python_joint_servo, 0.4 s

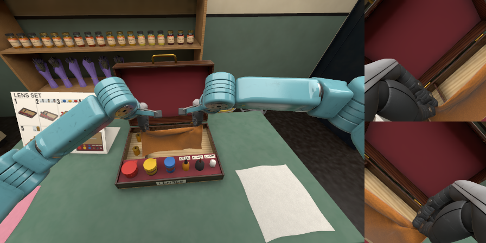R joints 96 33 -92 111 -125 82 -99, 507 -100 236, 0 1 -100, 100 0 0, 0, tips 15 51 120, 24 50 123, 4 55 125. L joints 65 25 -55 111 34 -103 60, 506 98 233, 0 0 -100, -100 0 0, 0, tips 13 -42 123, 22 -48 125, 4 -53 123. Torso joints 372. Base. Head -5 42. Camera 131 -9 594, 74 -6 -67, -9 -100 0
right.servo_j([1.677, 0.580, -1.599, 1.943, -2.188, 1.423, -1.727])
right.gripper.move(0.000)
right.move_thumb(0.015, 0.051, 0.120)
right.move_index(0.024, 0.050, 0.123)
right.move_middle(0.004, 0.055, 0.125)
left.servo_j([1.136, 0.428, -0.958, 1.941, 0.596, -1.804, 1.047])
left.gripper.move(0.000)
left.move_thumb(0.013, -0.042, 0.123)
left.move_index(0.022, -0.048, 0.125)
left.move_middle(0.004, -0.053, 0.123)
torso.move(0.372)
base.move(0.000, 0.000, 0.000)
head.move(-0.086, 0.734)

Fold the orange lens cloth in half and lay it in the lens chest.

right.servo_j([1.679, 0.577, -1.599, 1.946, -2.189, 1.428, -1.723])
right.move_thumb(0.018, 0.066, 0.112)
right.move_index(0.020, 0.037, 0.117)
right.move_middle(0.005, 0.046, 0.120)
left.servo_j([1.134, 0.433, -0.956, 1.947, 0.596, -1.805, 1.049])
left.move_thumb(0.018, -0.067, 0.111)
left.move_index(0.019, -0.028, 0.114)
left.move_middle(0.005, -0.047, 0.121)
base.move(0.017, -0.034, 0.006)
head.move(-0.084, 0.733)
